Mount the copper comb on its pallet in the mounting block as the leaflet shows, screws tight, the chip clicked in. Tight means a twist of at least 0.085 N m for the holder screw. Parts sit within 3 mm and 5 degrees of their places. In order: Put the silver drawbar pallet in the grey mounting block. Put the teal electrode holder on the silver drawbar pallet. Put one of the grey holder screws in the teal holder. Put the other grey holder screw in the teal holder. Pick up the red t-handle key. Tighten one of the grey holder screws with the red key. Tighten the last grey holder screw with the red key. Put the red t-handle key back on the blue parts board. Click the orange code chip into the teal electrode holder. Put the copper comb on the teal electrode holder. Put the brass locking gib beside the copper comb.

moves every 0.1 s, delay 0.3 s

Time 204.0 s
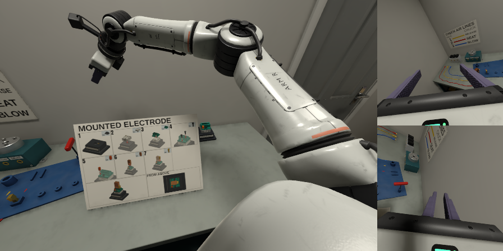C534 R409533381429557540511453587023e527506329 L355511207421526555561534571128e403560136 E458534

L500500499 B500500569
B500500572
L500500499 B500500574
R500499500 B500500574
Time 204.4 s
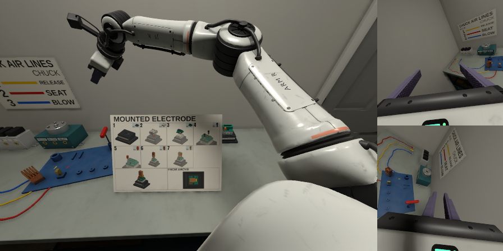C534 R409533380429558540511453587023e527506329 L355511206421526556561534571128e403560136 E458534

B500500572
B500500567
B500500561
L500500501 B500500553
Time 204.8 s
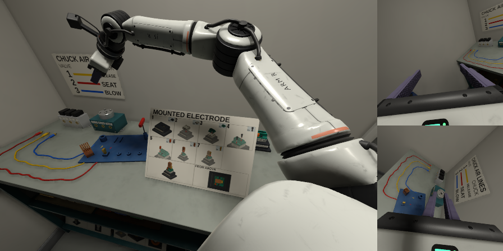C534 R409533380429558540511453587023e527506329 L355511206421526556562534571128e403560136 E458534

B500500543
R501500501 L500500501 B500500532
R502500501 B500500520
L500500501 B500500509
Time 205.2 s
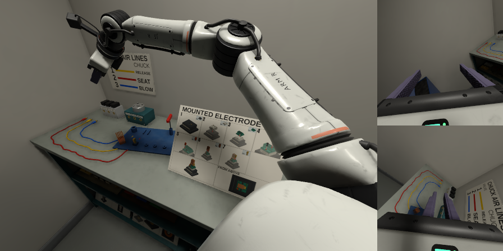C534 R409533380429558541511452587023e527506329 L355511206421526556562534571128e403560136 E458534

R502500501 L500500502
hold
hold
hold
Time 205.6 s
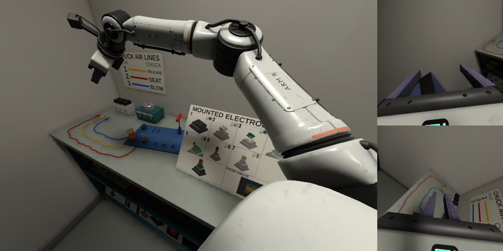C534 R409533381429558541511452587023e527506329 L355511207421526556562534571128e403560136 E458534

R502509500498503502526
R504519501497508503500
R507527502496512505500
R508533502494514506500
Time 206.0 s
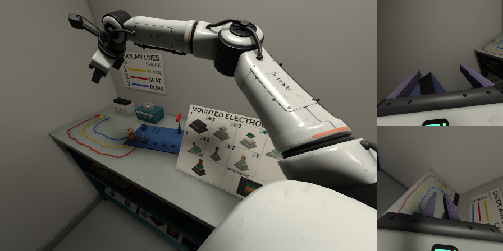C534 R410533381429557541512453587023e528506329 L355511207421526555561534571128e403560136 E458534

R509538502493515506500
R509538502493515507500e501508505
R509538502493515507500e500516509
R510539503492516507500e498521510
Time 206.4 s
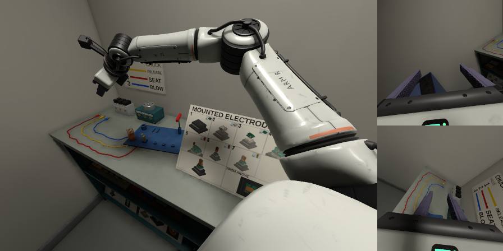C534 R413549382434555551535463586049e530505329 L355511207421526555561534571128e403560136 E458534

R510538502493516507500e496522509
R509538502493516507500e494519506
R509538502493516507500e491518504
R510539501493516507500e490519504
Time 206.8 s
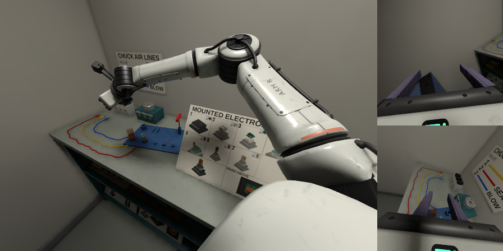C534 R418566382441555560558477578049e530513333 L355511207421526555561534571128e403560136 E458534

R510539501493516507500e490520503
R509540501493515507500e488521502
R506543504495512505500
R501542507497508503500
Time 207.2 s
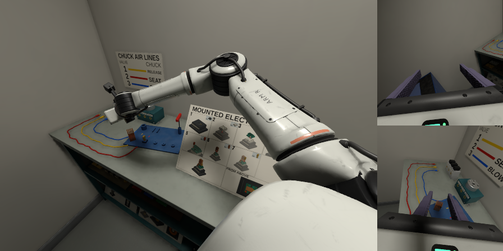C534 R422583383451556567577492563049e526522335 L355511207421526555561534571128e403560136 E458534

R498535509498504502500
R496524508
R498512504
R499503501
